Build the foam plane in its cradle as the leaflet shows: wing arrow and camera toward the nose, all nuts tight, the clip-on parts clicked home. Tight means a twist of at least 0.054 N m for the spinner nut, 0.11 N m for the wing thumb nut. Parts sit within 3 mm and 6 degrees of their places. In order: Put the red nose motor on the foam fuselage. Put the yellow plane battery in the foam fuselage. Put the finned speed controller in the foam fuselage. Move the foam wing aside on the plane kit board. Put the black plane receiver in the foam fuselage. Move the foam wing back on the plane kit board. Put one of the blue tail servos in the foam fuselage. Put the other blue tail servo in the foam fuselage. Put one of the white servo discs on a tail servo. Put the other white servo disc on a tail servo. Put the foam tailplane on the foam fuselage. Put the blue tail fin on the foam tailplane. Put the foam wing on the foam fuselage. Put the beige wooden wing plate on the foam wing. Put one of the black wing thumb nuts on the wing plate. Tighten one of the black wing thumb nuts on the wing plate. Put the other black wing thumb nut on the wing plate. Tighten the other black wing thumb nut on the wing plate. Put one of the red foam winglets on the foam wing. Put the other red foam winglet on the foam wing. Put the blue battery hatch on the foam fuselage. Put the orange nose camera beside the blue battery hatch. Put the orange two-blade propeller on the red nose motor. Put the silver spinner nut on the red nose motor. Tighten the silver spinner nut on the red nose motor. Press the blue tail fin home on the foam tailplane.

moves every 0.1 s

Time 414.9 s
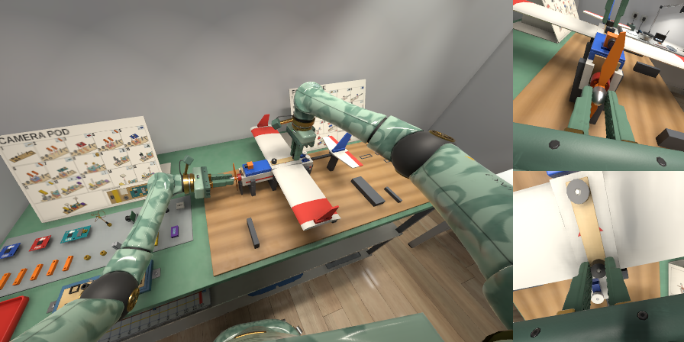C546 R534608371500600500469500595018e576555313 L474619352593521531531502405017e425605263 E492546

L500500500554512518500
L501500500553512517500
L500500500553512517500
L500500500553511518500
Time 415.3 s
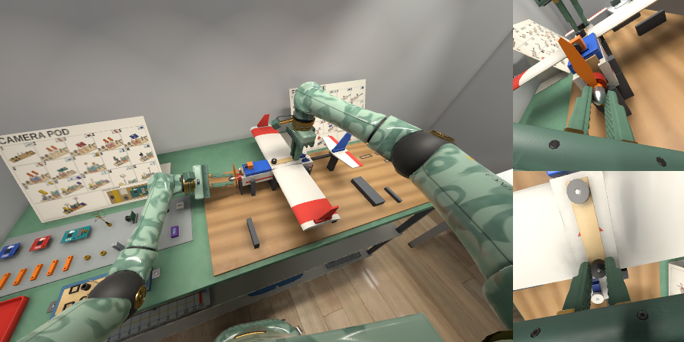C546 R534608371500600500469500595018e576555313 L474619352593520530506574433017e428605264 E492546

L500500500554511518500
L500500500553512518500
L501500500547511516500e510501501
L501500500537508512500
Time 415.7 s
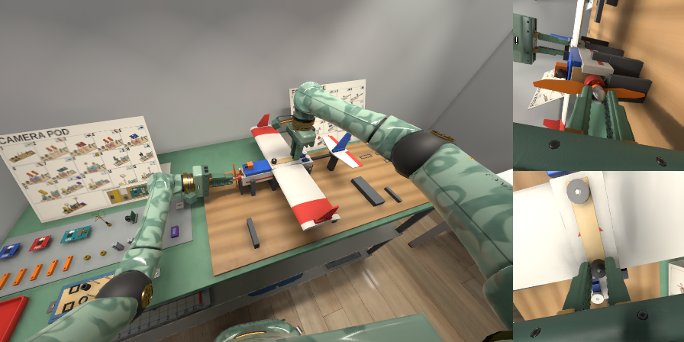C546 R534608371500600500469500595018e576555313 L474618352593521531478598500017e432606264 E492546

L500500500524505508500
L500500500511503504500
hold
hold
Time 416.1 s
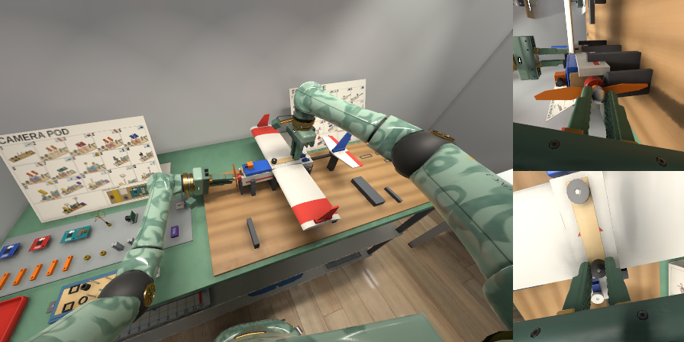C546 R534608371500600500469500595018e576555313 L475618352593521530474595516017e433606264 E492546

L500500500499500500510
hold
hold
hold
L500500500499499500500
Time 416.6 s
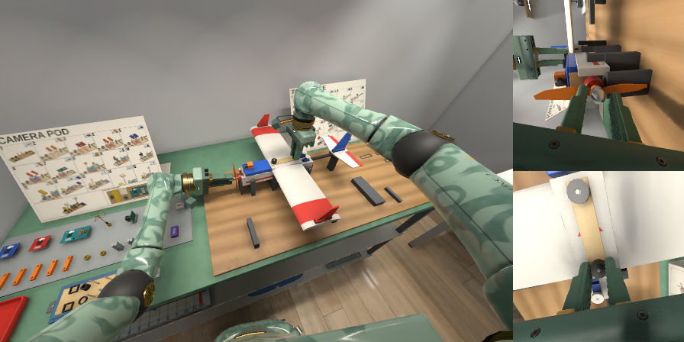C546 R534608371500600500469500595018e576555313 L474619352593521530474595515027e433606264 E492546

L500500500490497497500
L500500500477495492500
L499499500463492488500
L499499499453490485500
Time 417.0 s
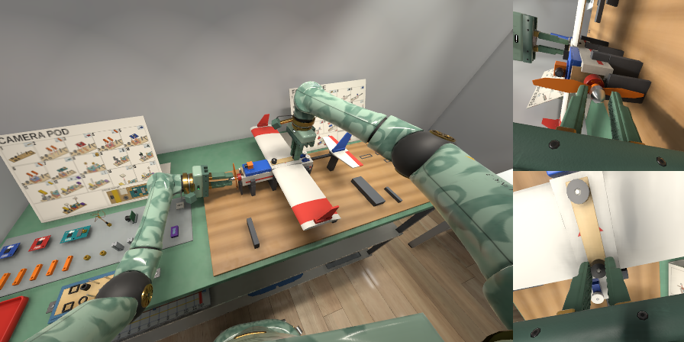C546 R534608371500600500469500595018e576555313 L474619352593521531484597483027e431606264 E492546

L500499499448488483500
L500500500446488482500
L500500500447488482500
L500500500447488483500
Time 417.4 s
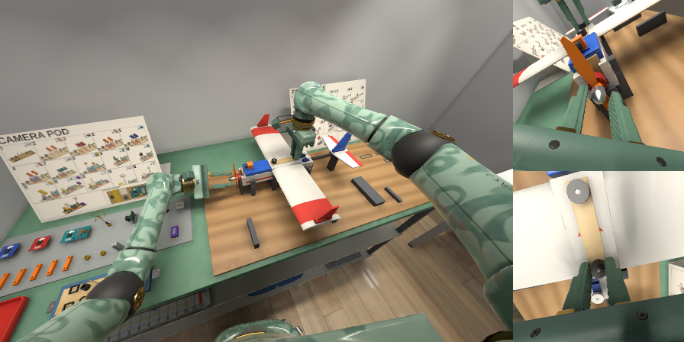C546 R534608371500600500469500595018e576555313 L474618352593521531514558419027e427606263 E492546

L501500500447488482500e495498500
L500500500447489482500
L500500500447489483500
L500500500446489483500
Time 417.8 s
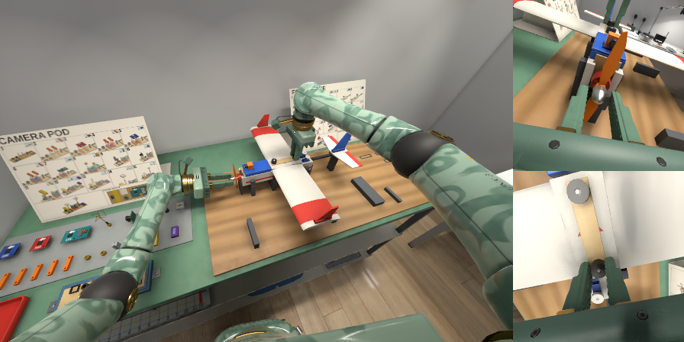C546 R534609371500600500469500595018e576555313 L474619352593521531535480409027e424605264 E492546

L500499500446488482500
L500499499447488482500
L500500499447488483500
L501500500447489483500
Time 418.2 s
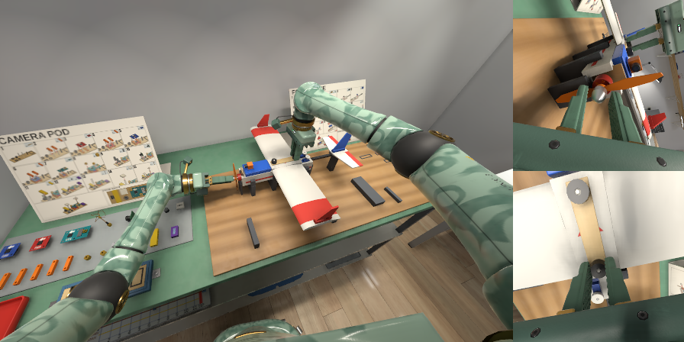C546 R534609371500600500469500595018e576555313 L474619352593521531533415459027e420604263 E492546

L501500500447489482500
L501499500447488482500
L500500500446488483500
L500500500446489483500
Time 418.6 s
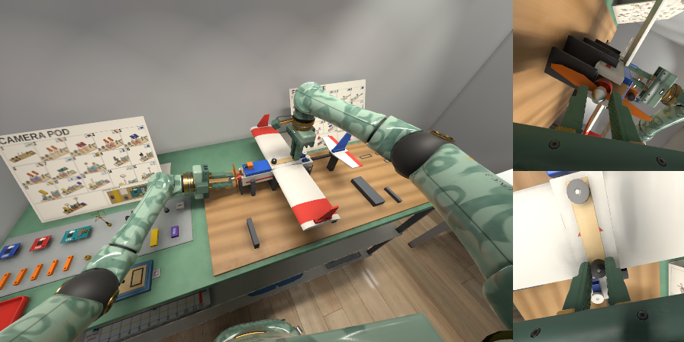C546 R534609371500600500469500595018e576555313 L474619353593521531509407537027e415602264 E492546

L500500500447488482500e493497502
L501499500447488483500
L501500499446489483500
L501500500447488482500
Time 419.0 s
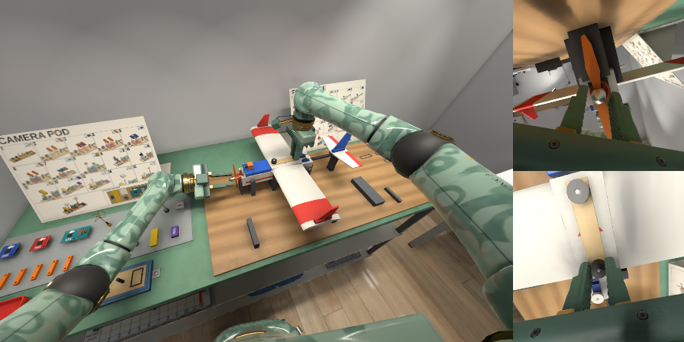C546 R534609371500600500469500595018e576555313 L474619353593521530479462590027e411600265 E492546

L500500500447488483500
L501500500447488483500
L500500500447488483500
L501500500448489483500
